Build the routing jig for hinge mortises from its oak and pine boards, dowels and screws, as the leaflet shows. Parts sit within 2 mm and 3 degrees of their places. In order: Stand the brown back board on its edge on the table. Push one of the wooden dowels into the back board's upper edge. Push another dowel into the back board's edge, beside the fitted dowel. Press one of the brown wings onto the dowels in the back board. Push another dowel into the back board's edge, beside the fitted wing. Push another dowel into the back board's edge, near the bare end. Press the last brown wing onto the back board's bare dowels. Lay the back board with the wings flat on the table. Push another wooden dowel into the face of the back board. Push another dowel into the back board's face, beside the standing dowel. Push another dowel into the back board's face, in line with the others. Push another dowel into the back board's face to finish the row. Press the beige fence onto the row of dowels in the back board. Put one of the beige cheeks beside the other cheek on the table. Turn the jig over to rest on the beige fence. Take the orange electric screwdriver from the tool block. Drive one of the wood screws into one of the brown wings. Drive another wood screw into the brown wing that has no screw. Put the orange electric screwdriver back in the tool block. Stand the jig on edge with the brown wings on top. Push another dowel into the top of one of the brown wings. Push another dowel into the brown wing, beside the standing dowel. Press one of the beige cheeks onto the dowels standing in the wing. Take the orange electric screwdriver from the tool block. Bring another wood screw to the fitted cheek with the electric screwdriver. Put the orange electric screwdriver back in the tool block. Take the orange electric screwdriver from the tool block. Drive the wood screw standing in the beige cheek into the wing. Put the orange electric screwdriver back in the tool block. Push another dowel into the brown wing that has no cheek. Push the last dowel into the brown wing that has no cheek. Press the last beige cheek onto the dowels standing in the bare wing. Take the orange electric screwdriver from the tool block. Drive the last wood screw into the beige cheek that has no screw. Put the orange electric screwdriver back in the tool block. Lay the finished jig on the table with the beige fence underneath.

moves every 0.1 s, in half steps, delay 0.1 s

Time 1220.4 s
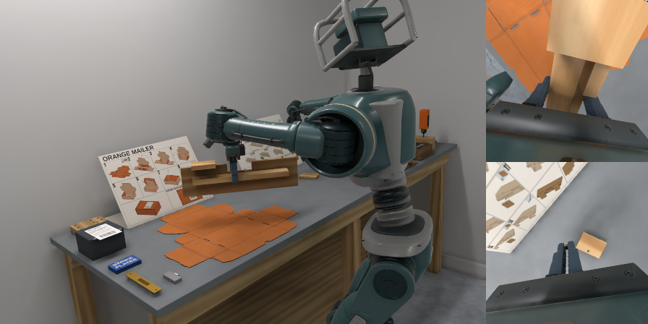C514 R551607728494594533598500518006e616547668 L484601602500600499491501600058e482539527

B501495493
B501496496
B501498498
hold
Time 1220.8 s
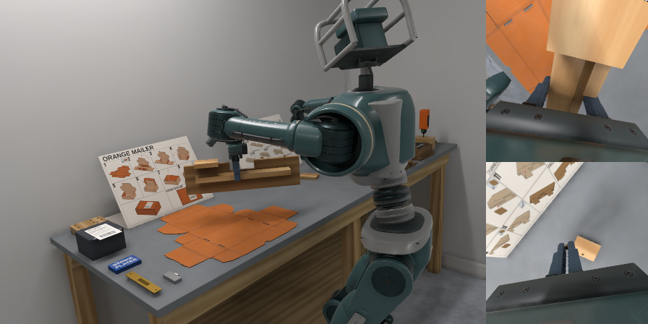C514 R555607731495594533599500516006e619547670 L486601606500600499493501600058e483539532

B500499498
B500497496
B501495493
B501493491
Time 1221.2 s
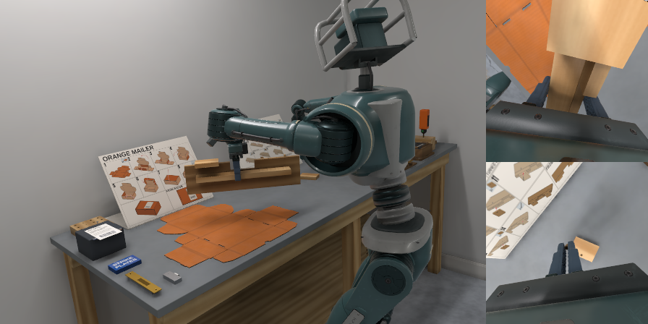C514 R557607732495594533599500515006e620547670 L487601608500600499494501600058e483539533

B501492490
B501491489
B502490488
B502490487
